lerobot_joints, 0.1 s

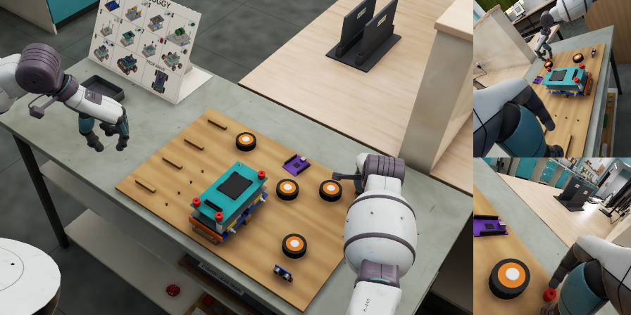R joints 130 37 -88 62 90 -52 0, 1044 -239 802, 5 4 -100, 90 42 6, 15, tips 21 32 153, 23 80 155, 9 54 92. L joints 149 72 -82 119 105 -73 5, 642 261 992, -1 2 -100, -69 72 2, 14, tips 21 -34 153, 23 -82 155, 9 -55 93. Torso joints 198. Base. Camera 111 -545 1905, 54 42 -72, 61 -79 0
{"right_j1.pos": 130.2, "right_j2.pos": 36.9, "right_j3.pos": -87.8, "right_j4.pos": 62.0, "right_j5.pos": 89.7, "right_j6.pos": -51.6, "right_j7.pos": -0.1, "right_grip.pos": 13, "right_thumb_x.pos": 21.1, "right_thumb_y.pos": 31.9, "right_thumb_z.pos": 153.1, "right_index_x.pos": 23.0, "right_index_y.pos": 80.4, "right_index_z.pos": 154.9, "right_middle_x.pos": 8.9, "right_middle_y.pos": 54.0, "right_middle_z.pos": 92.4, "left_j1.pos": 148.7, "left_j2.pos": 71.8, "left_j3.pos": -82.5, "left_j4.pos": 119.4, "left_j5.pos": 104.6, "left_j6.pos": -72.9, "left_j7.pos": 4.6, "left_grip.pos": 12, "left_thumb_x.pos": 21.1, "left_thumb_y.pos": -34.1, "left_thumb_z.pos": 153.0, "left_index_x.pos": 22.9, "left_index_y.pos": -82.4, "left_index_z.pos": 154.9, "left_middle_x.pos": 8.9, "left_middle_y.pos": -54.7, "left_middle_z.pos": 92.7, "t1.pos": 198.1, "forward.pos": 0.0, "left.pos": 0.0, "turn_left.pos": 0.0}

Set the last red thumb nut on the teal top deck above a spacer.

{"right_j1.pos": 130.0, "right_j2.pos": 36.9, "right_j3.pos": -87.8, "right_j4.pos": 62.0, "right_j5.pos": 89.7, "right_j6.pos": -51.2, "right_j7.pos": -0.1, "right_grip.pos": 0, "right_thumb_x.pos": 21.1, "right_thumb_y.pos": 36.9, "right_thumb_z.pos": 153.1, "right_index_x.pos": 23.0, "right_index_y.pos": 75.4, "right_index_z.pos": 154.9, "right_middle_x.pos": 8.8, "right_middle_y.pos": 53.8, "right_middle_z.pos": 92.4, "left_j1.pos": 148.7, "left_j2.pos": 71.8, "left_j3.pos": -82.5, "left_j4.pos": 119.3, "left_j5.pos": 104.6, "left_j6.pos": -72.9, "left_j7.pos": 4.5, "left_grip.pos": 12, "left_thumb_x.pos": 21.0, "left_thumb_y.pos": -34.2, "left_thumb_z.pos": 153.0, "left_index_x.pos": 22.7, "left_index_y.pos": -82.6, "left_index_z.pos": 155.0, "left_middle_x.pos": 8.9, "left_middle_y.pos": -54.7, "left_middle_z.pos": 92.7, "t1.pos": 198.0, "forward.pos": 0.0, "left.pos": -0.1, "turn_left.pos": 0.0}
